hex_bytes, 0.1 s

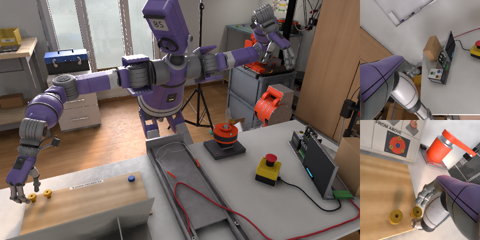R -514 644 619, 0 100 0, -30 0 -95, 33, tips 14 23 124, 24 71 125, 7 71 125, -10 41 66. L 427 353 1103, 0 100 0, -69 0 72, 96, tips 15 12 123, 21 -106 124, 4 -106 125, -13 -107 122. Base. Camera 688, -1 50 87, 100 1 0

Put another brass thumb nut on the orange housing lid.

7FD80081D800800800A7A800800800800800800800800800800800800800800800800800800000800800800800800800800800800800800800800800800
